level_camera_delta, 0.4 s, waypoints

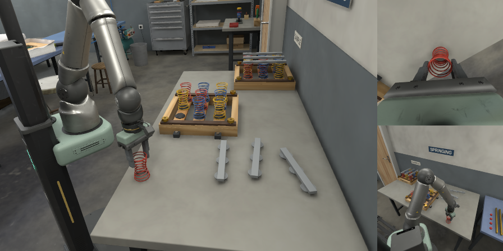R -205 550 782, 0 100 1, -63 1 -77, 56. Base. Camera 628, -3 48 88, 100 6 0

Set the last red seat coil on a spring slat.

R502493506500500500490 B500500500
